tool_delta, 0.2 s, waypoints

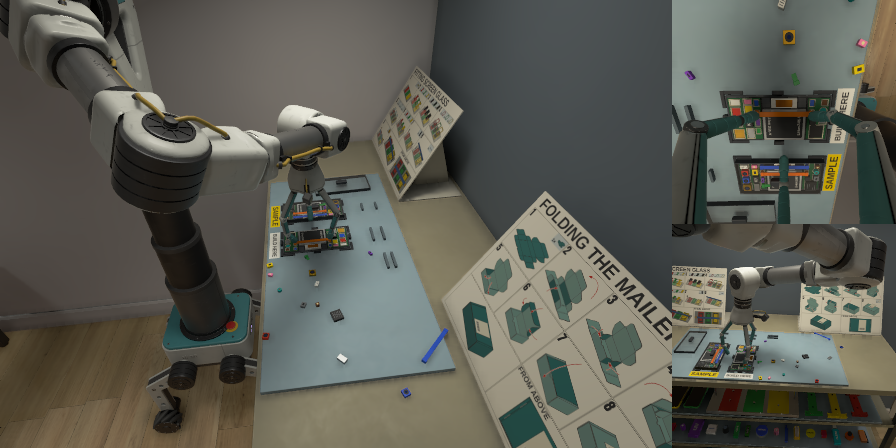R -85 596 747, -1 100 10, -91 -4 41, 85, tips 0 -49 200, 42 24 200, -42 24 200. Base. Camera 633, -2 61 79, 100 4 0

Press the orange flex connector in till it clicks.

R501501508500500500503t500499500i502501500m499501500 B500500500
